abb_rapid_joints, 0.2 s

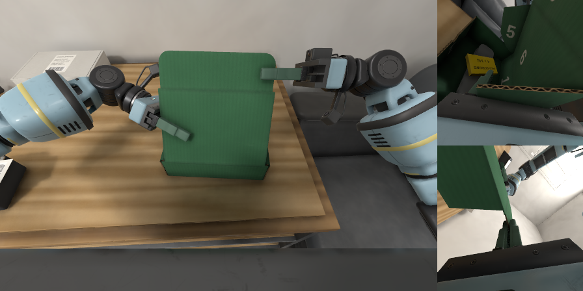R joints 69 36 -28 101 124 -60 -21, 520 -95 1063, 3 100 -1, -82 3 58, 3. L joints 98 41 -80 87 146 -67 132, 480 71 937, -37 -87 -33, -80 12 58, 70. Torso joints 393. Base. Head 0 55. Camera 191 0 1286, 57 0 -82, 0 -100 0
T_ROB_R: MoveAbsJ [69.0,35.8,-27.9,100.8,123.7,-60.0,-20.6], vmax, fine, tool0;
T_ROB_R: g_MoveTo 2.6;
T_ROB_L: MoveAbsJ [97.7,41.3,-80.1,87.5,145.9,-67.4,131.6], vmax, fine, tool0;
T_ROB_L: g_MoveTo 70.1;
Set_torso [393.1];
Set_base [0.0,0.0,0.0];
Set_head [0.0,55.0];

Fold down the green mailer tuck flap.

T_ROB_R: MoveAbsJ [69.4,35.7,-28.6,99.8,124.9,-60.2,-17.3], vmax, fine, tool0;
T_ROB_R: g_MoveTo 0.0;
T_ROB_L: MoveAbsJ [97.1,41.1,-79.9,87.1,146.3,-67.7,130.8], vmax, fine, tool0;
T_ROB_L: g_MoveTo 59.9;
Set_head [-0.2,55.0];
